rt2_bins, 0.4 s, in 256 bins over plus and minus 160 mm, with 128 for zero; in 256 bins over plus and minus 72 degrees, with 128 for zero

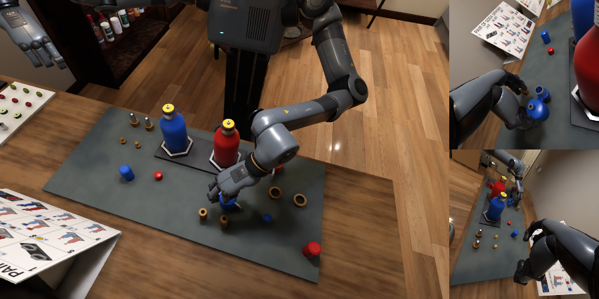R 531 -432 307, 1 -1 -100, 51 86 0, 26, tips 17 17 108, 27 76 109, 6 44 75, -13 41 66. L 651 107 102, 0 1 -100, -63 78 0, 66, tips 17 -6 124, 27 -88 125, 6 -88 125, -13 -40 66. Base. Camera 910 147 704, -54 -13 -83, -28 96 4

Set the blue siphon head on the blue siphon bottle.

0 128 128 128 128 128 128 185 128 128 128 128 128 128 128 128 128 128 128 128 129 128 113 127 129 128 80 128 128 128 128 128 128 128 128 128 128 128 128 128 128 128
